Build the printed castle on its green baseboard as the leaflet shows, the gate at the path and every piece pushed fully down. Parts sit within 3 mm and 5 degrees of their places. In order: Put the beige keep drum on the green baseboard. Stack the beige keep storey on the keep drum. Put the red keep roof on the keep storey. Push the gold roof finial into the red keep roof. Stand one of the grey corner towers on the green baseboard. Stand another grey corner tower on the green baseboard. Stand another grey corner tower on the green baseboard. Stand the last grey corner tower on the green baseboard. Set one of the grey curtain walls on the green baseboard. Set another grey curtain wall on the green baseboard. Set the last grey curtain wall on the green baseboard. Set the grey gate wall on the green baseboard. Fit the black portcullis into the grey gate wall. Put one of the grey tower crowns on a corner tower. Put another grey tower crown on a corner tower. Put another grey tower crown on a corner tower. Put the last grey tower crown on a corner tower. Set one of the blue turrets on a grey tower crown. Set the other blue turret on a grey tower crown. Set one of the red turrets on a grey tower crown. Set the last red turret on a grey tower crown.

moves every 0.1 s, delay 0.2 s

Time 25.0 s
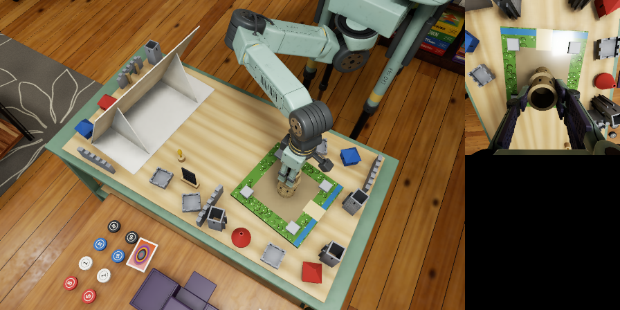C562 R536715350500600500439500421044e504669433

R500506500
R500505500
R500504500
hold
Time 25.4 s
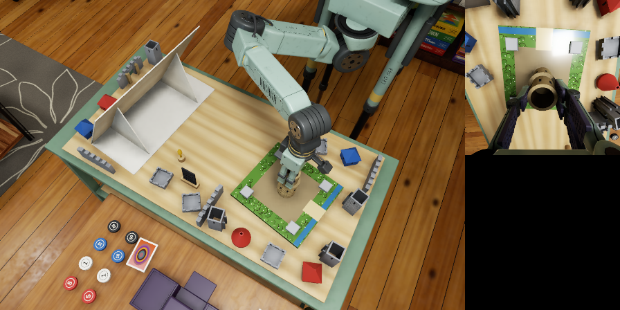C562 R536718350500600500439500421044e504670433

hold
R500500500
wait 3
R500500500500500500515
hold
hold
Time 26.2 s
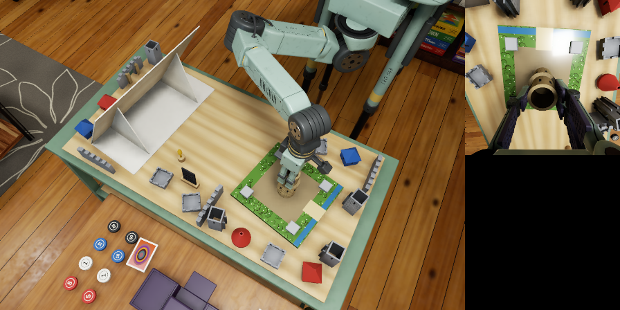C562 R536718350500600500439500421044e504670433

hold
hold
hold
hold
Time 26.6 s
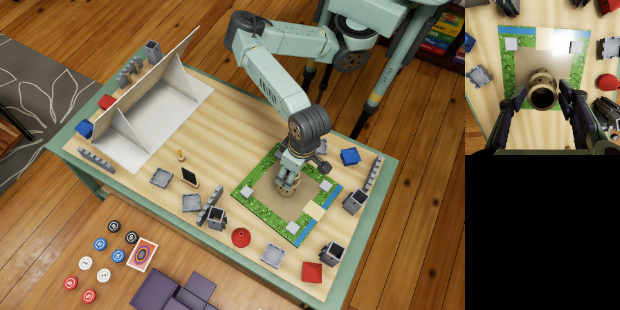C562 R536718350500600500439500421059e504670433

hold
R500495500
R500487500
R499475500
R498465498
R492466492
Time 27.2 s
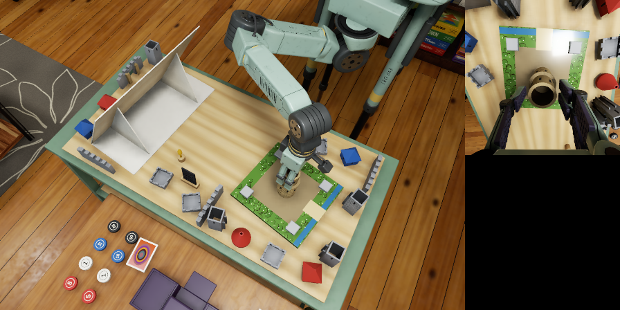C562 R536714350500600500439500421059e505668433

R486474484
R479487477
R474501473500500500511
R472516471
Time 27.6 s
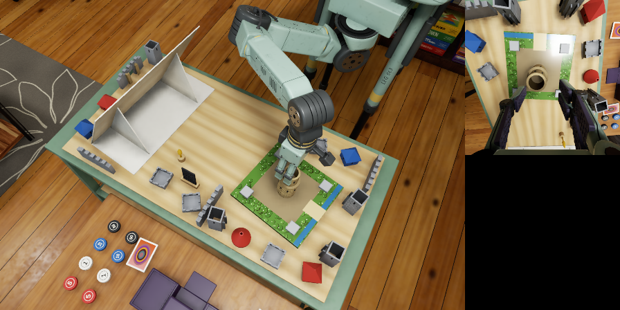C562 R532701345500600500439500421059e508664428

R471525469
R470528468
R470529468
R471529468
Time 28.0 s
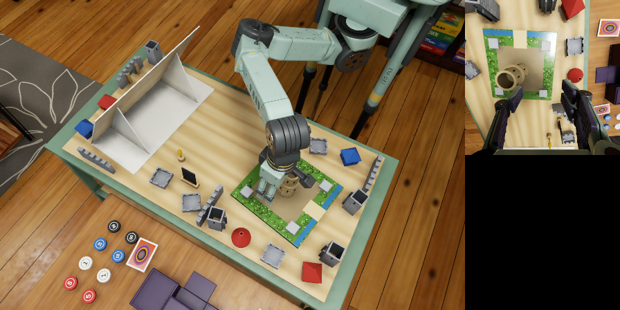C562 R519708332501600501439501421070e509670417

R470530468
R474529472
R479528478
R487522487
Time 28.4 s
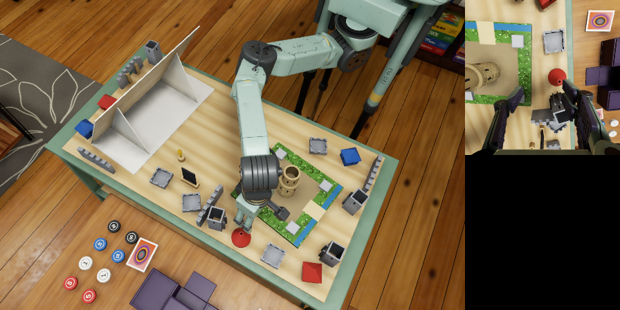C562 R506720319501600501439501421070e513678405

R495515494
R499509498
R500505499
hold
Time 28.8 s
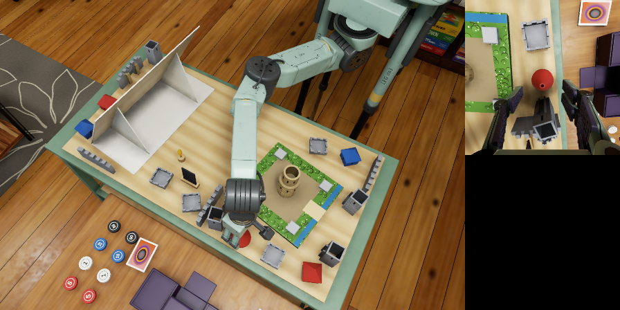C562 R502728314500600501439501421070e514681402

hold
hold
R500504501
R501509501499499500500
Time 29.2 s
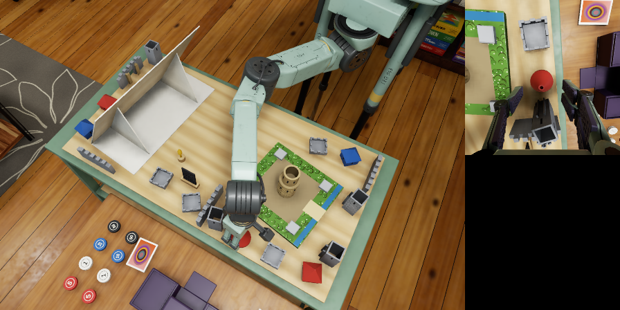C562 R502729314500600500439500421070e514682402

R501516500
R500521500500500500500
R500525500
R500524500
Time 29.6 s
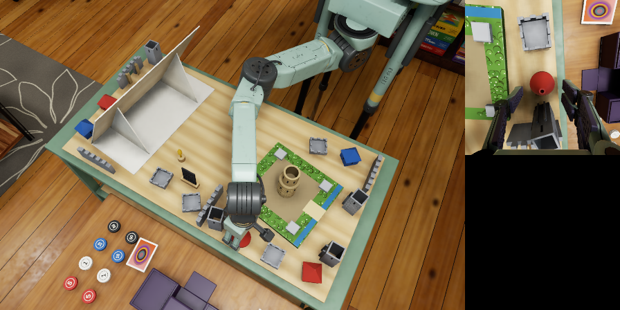C562 R502736314500600500439500421070e512685403

R500518500
R500511500
R500504500
R500501500
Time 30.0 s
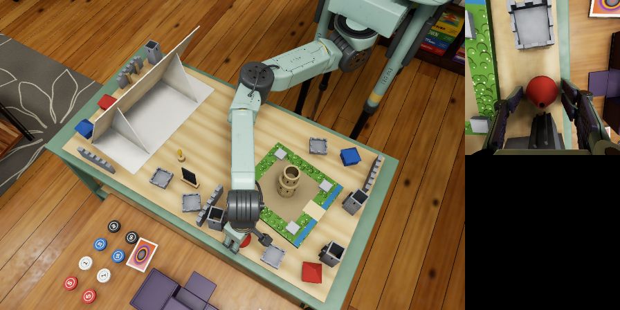C562 R502744314500600500439500421070e511688404

R500500500500500500474
hold
hold
hold
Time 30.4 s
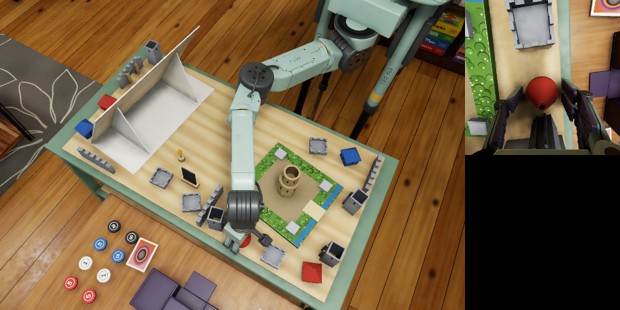C562 R502744314500600500439500421066e511689404

hold
hold
hold
hold
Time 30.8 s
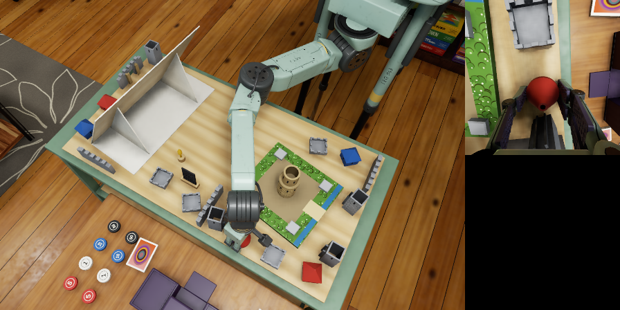C562 R502744314500600500439500421054e511689404

hold
hold
R500493500
R501485501
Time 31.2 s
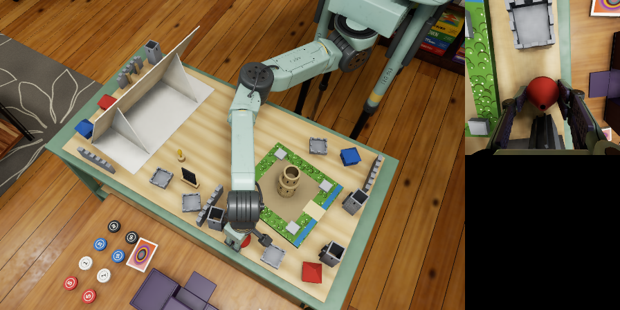C562 R502744314500600500439500421054e511689404

R505474505
R509466510
R516461518
R523461525
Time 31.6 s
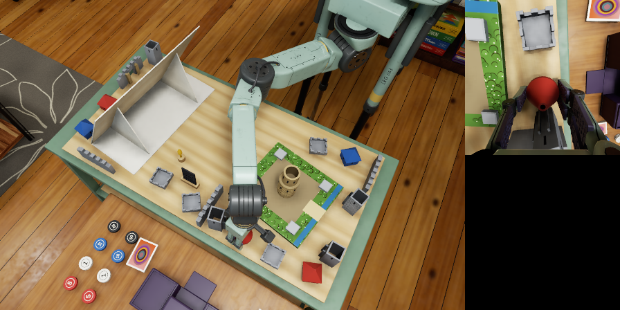C562 R504734316499600499439499421054e511683406

R525461527
R526461528
R525462527
R525462527
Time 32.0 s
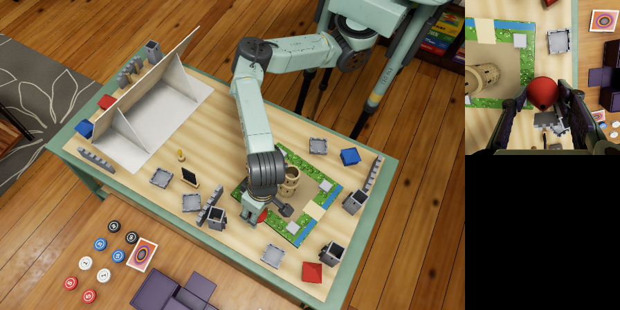C562 R515716327499600499439498421054e508673416

R526461528
R526465527
R526477528
R525493527
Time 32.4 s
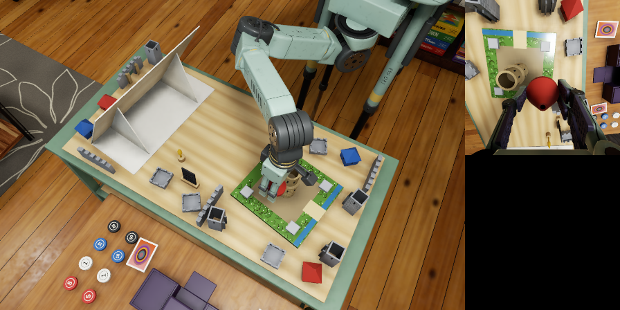C562 R526700339499600499439498421054e509664425

R521511524
R517523518
R510522509
R504516504
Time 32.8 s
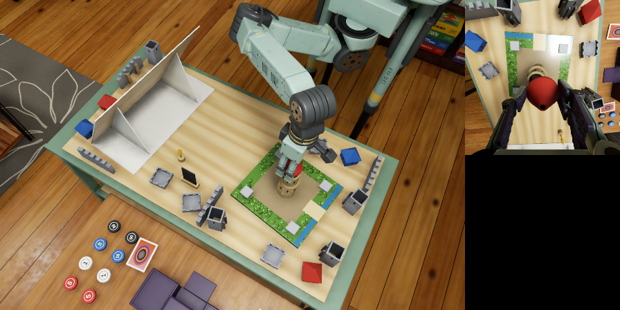C562 R535703350499600499439499421054e507664433

R500509501
R499504500
R500502499
hold
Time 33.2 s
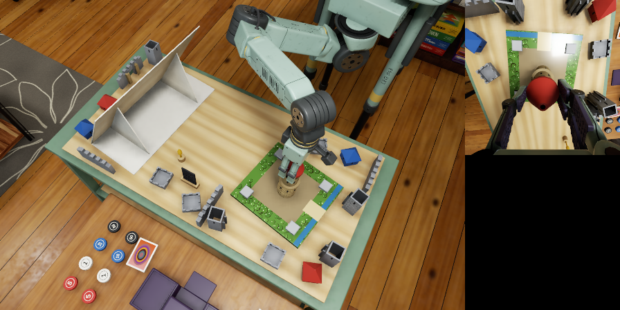C562 R536707351500600500439500421054e506666433

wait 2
R500500500
R501502500
R501505500
R500506500
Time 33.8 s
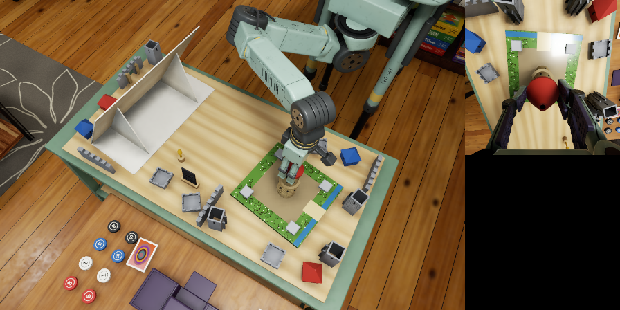C562 R536708350500600500439500421054e505666433

R500505500
R500505500
R500506500
R500506500
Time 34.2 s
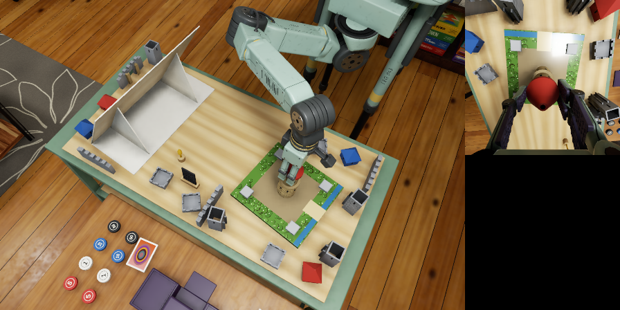C562 R537711350500600500439499421054e505667433

R500505500
R500503500
hold
hold
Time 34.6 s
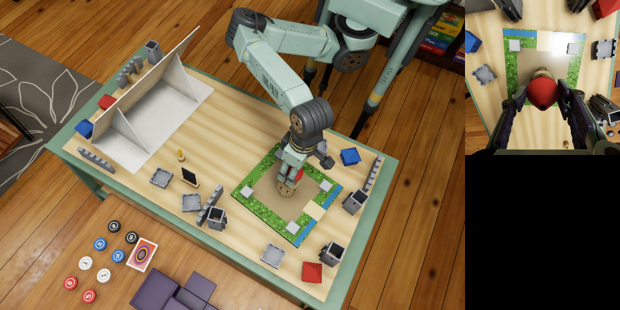C562 R537712350500600500439500421054e505668433

R500500500
hold
hold
hold
R500500500500500500515
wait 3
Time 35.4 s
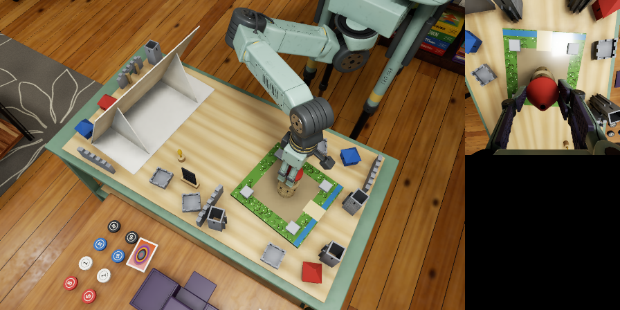C562 R537712350500600500439500421060e505668433

hold
hold
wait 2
R500494500
R499486500
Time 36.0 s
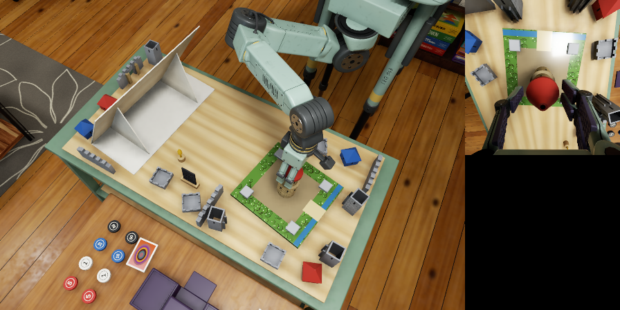C562 R537712350500600500439500421069e505668433

R497474501
R494466502
R483469506
R471479510
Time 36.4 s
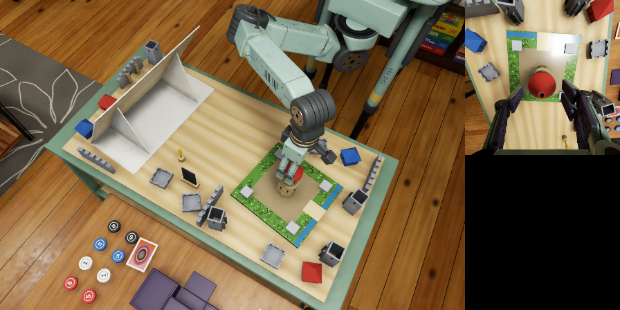C562 R535702351500600499439499421069e507664434

R460495514
R454508516500500500460
R451515516500500500460
R451516516500500501460
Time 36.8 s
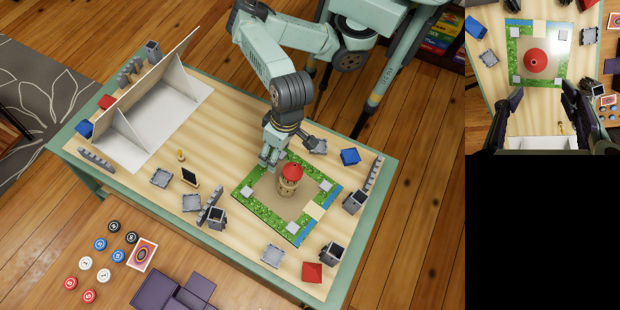C562 R519698356500600499439500421068e504665442

R451516517
R450516517
R451516517
R450517517501500500500
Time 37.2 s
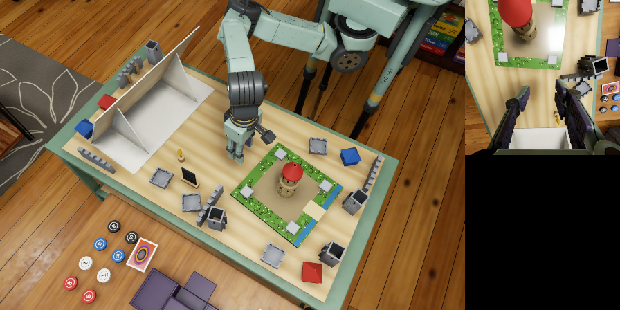C562 R497705364500600499439499421037e501672450

R452516516
R451516516e501498510
R449516517e502496509
R451515517
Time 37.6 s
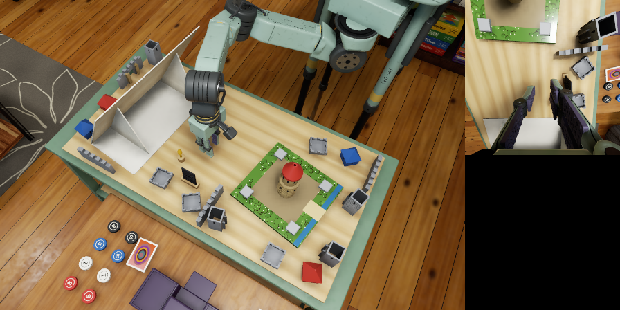C562 R475713371501600500439501421028e500675455

R458520514
R469523510
R481520506
R492515502
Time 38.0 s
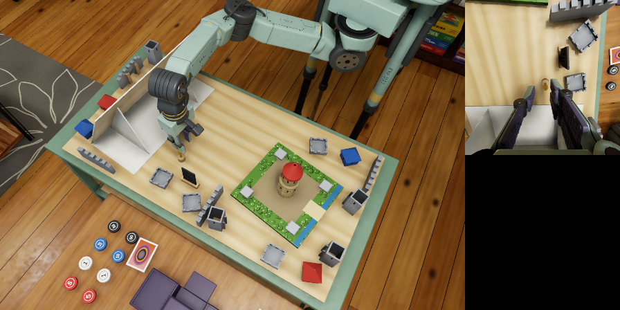C562 R457721378501600500439501421028e499679455

R498509500
R500504499
hold
hold
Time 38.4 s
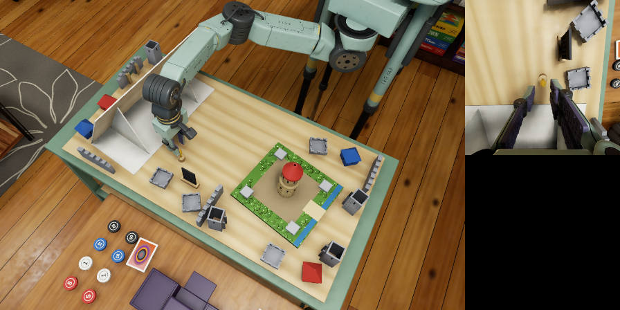C562 R455726378500600500439500421028e498681456

R500500500
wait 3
R501504500
R501509499500501500500
R500516499
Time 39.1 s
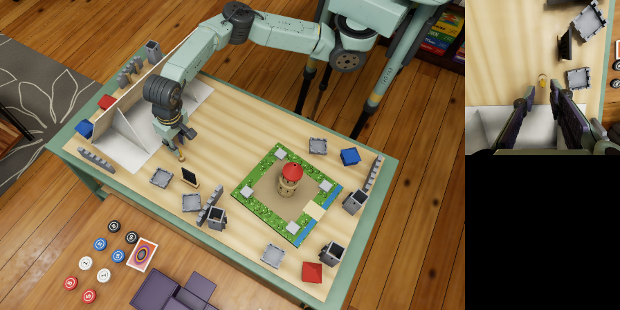C562 R455726378500600500439500421028e498682456

R500520500
R500518501
R500511500
R500505500
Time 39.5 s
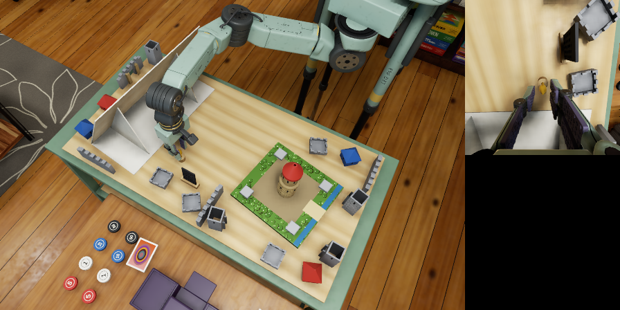C562 R455734378500600500439500421028e498685457

hold
R500500500500500500472
hold
hold
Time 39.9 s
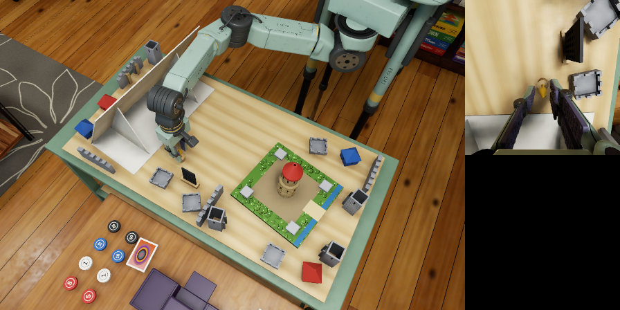C562 R455735378500600500439500421028e497686457

hold
hold
hold
hold
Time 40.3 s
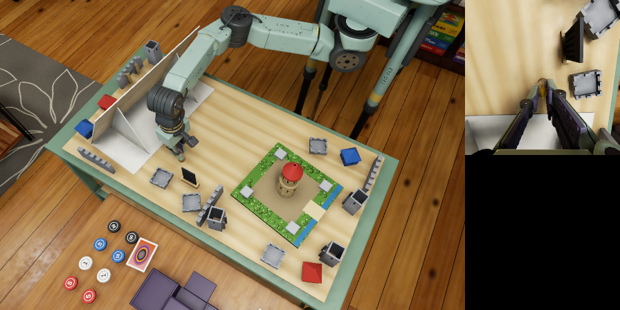C562 R455735378500600500439500421012e497686457

hold
hold
hold
R500493500
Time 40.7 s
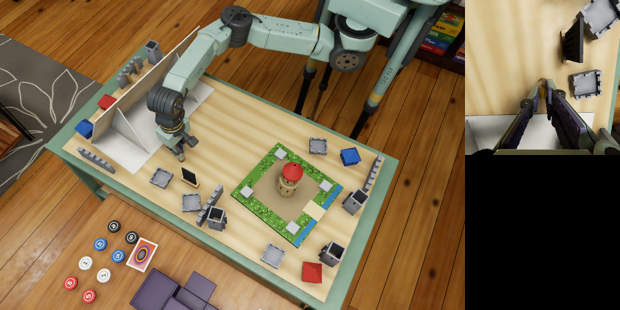C562 R455735378500600500439500421011e497686457

R500484500
R502472499
R506465498
R518463494
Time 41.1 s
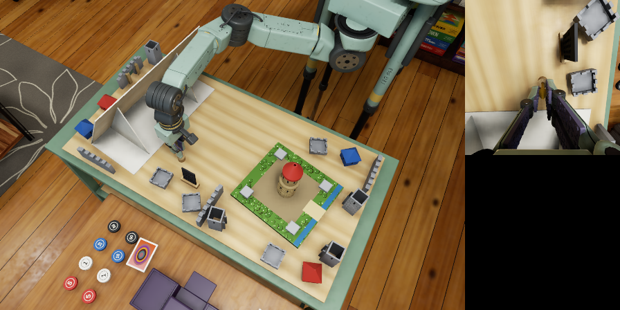C562 R455728378500600500438500421011e498682456

R530468490
R538472487500500500500
R542473486
R544473486
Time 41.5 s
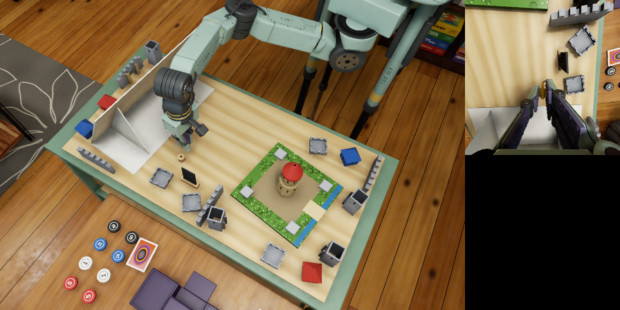C562 R467714374499600500439499421011e500674456

R544473485
R545472484
R545472485
R545472485
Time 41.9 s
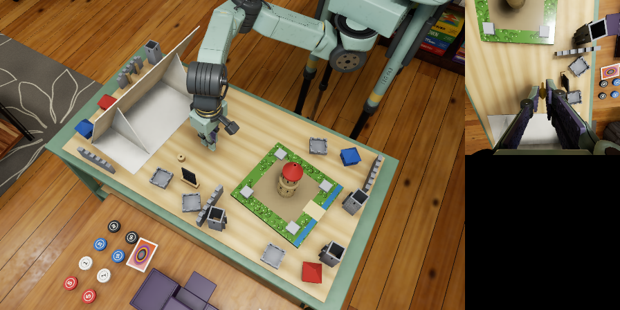C562 R486701368499600500439499421011e503667453

R545472485
R544473485
R543473485
R545472485
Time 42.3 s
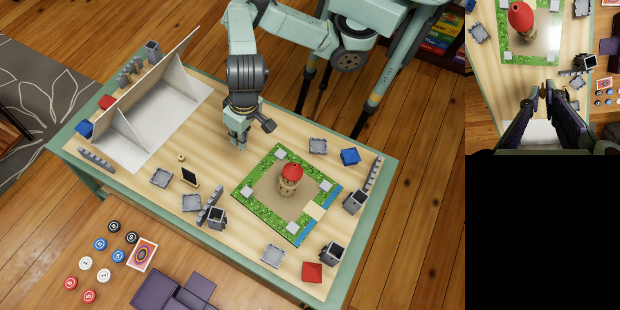C562 R506689361499600500439499421011e507659446

R543475485500499500500
R542482485
R538494487e504501479
R532510489e497511483
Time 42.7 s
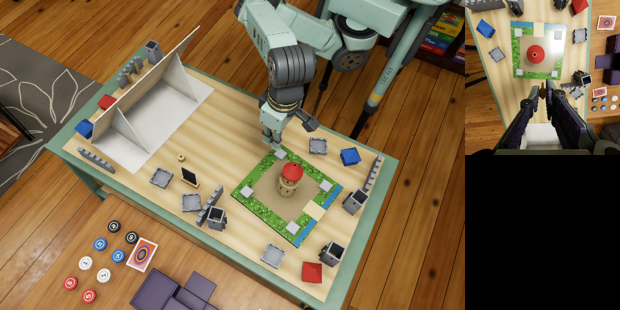C562 R526679354499600500439499421011e513651437

R523523492
R513522496
R505515498
R501509499
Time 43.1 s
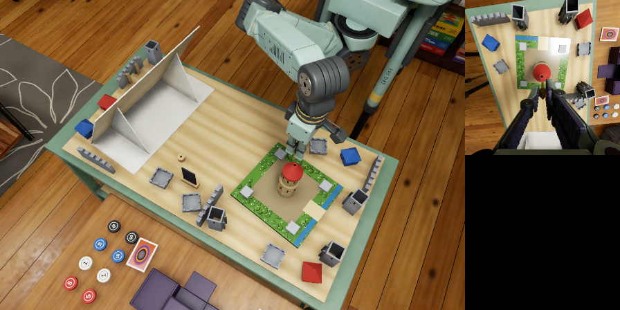C562 R536685351499600500439499421011e512655432

R500505500
R500502500499500500500
hold
hold
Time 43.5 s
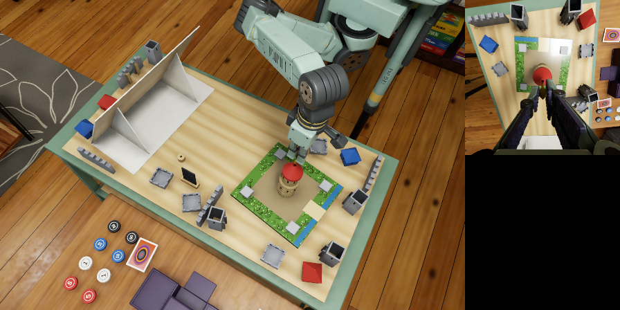C562 R537688350499600499439499421011e511656432

hold
R501502500501500502500
R502504499501500505500
R502505499
R501505500
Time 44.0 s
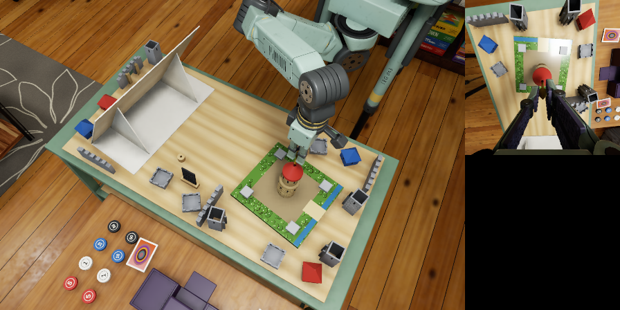C562 R537689350497600500439498421011e512656432

R500505500
R500505500
R500506500
R500506500
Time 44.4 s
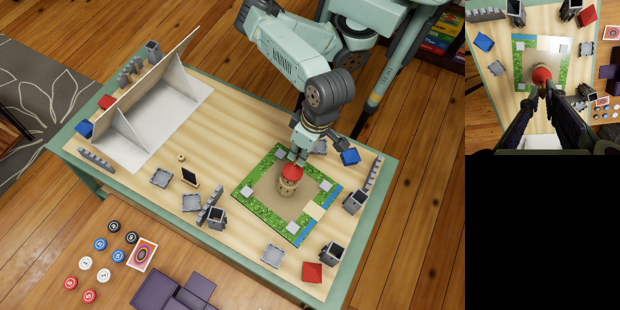C562 R537691350495600500439497421011e511656432

R500506500
R500506500
R500506500
R500505500
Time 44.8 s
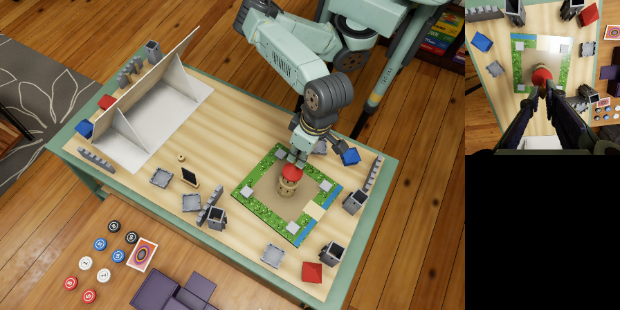C562 R537694350495600500439497421011e510657432

R500505500
R500505500
R500506500
R500506500
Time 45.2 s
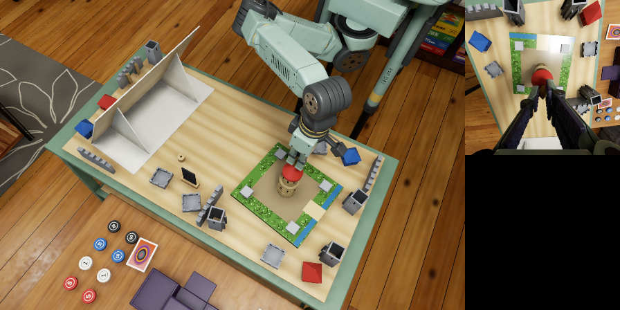C562 R537696350495600500439497421011e510658432

R500506500
R500505500
R500505500
R500504500
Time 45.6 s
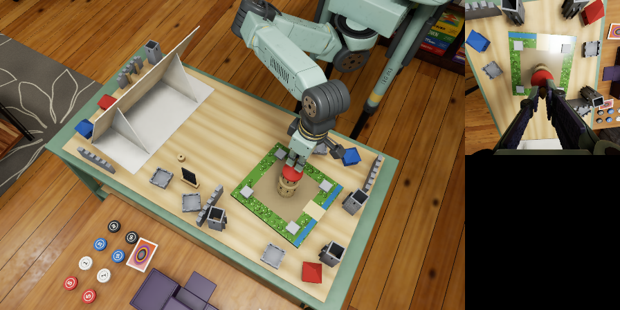C562 R537699350495600500439497421011e509659432

hold
hold
R500500500
hold
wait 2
